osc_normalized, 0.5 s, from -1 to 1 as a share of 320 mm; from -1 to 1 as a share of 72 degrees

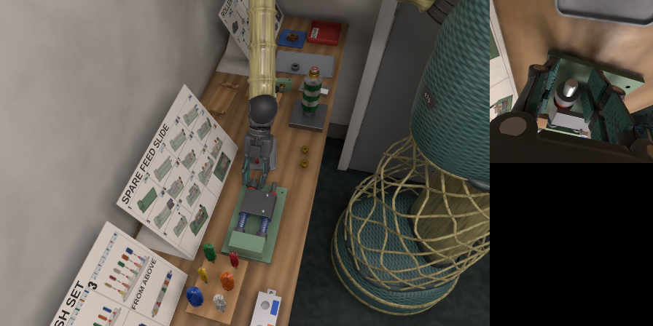R 644 -11 45, 18 46 -87, -93 36 0, 42. Base. Camera 694 617 1021, -2 -58 -82, -99 11 -5

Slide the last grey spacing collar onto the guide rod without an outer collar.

[-0.043, -0.103, 0.161, -0.060, 0.049, -0.029, 0.06, 0.000, 0.000, 0.000]
